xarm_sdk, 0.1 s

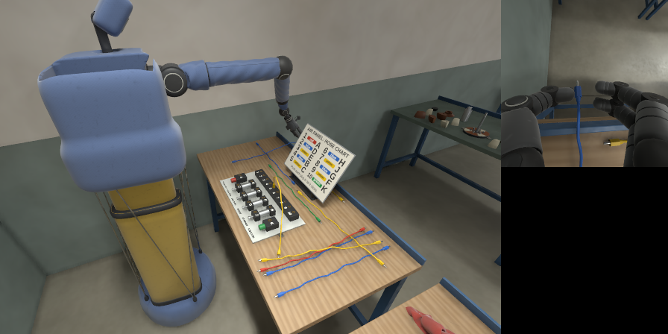R 356 -1099 924, -10 -50 -86, -99 -4 14, 31, tips 0 -28 159, 15 26 161, -15 26 160. Base. Camera -1175 -233 1847, 79 -24 -57, -30 -95 -2
arm.set_servo_cartesian([355.9, -1098.5, 924.1, 170.7, -29.1, -83.1])
arm.set_gripper_position(171)
arm.move_thumb(0.0, -27.5, 159.1)
arm.move_index(15.2, 25.7, 160.6)
arm.move_middle(-15.2, 25.6, 160.5)
base.move(0.0, 0.0, 0.0)

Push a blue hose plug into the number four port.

arm.set_servo_cartesian([366.2, -1104.6, 909.1, 166.0, -40.1, -80.9])
arm.set_gripper_position(174)
arm.move_index(15.2, 25.8, 160.5)
arm.move_middle(-15.2, 25.6, 160.4)
base.move(0.1, 0.0, 0.0)
